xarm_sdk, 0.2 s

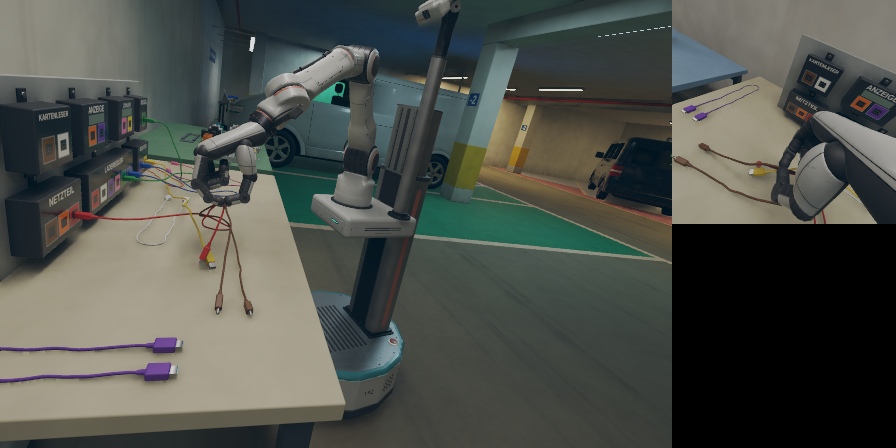R 662 418 964, 4 26 -96, 100 -8 1, 0, tips 25 52 154, 27 71 156, 9 64 89, -14 61 79, -31 59 72. Base. Camera 827 1142 1210, -50 -80 -31, -86 47 18
arm.set_servo_cartesian([662.3, 418.5, 963.7, 179.1, -15.2, 85.5])
arm.set_gripper_position(0)
arm.move_thumb(25.2, 52.0, 154.0)
arm.move_index(27.0, 70.6, 156.2)
arm.move_middle(9.3, 64.2, 88.7)
arm.move_ring(-14.1, 60.8, 79.3)
arm.move_little(-31.0, 59.5, 72.0)
base.move(0.0, 0.0, 0.0)

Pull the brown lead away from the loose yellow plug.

arm.set_servo_cartesian([631.9, 430.0, 962.5, 179.7, -15.0, 87.4])
arm.move_thumb(25.2, 58.6, 151.6)
arm.move_index(28.3, 63.3, 151.5)
arm.move_middle(9.3, 64.3, 88.7)
arm.move_ring(-14.3, 60.6, 79.5)
arm.move_little(-30.4, 59.4, 72.0)
base.move(0.1, 0.1, 0.0)
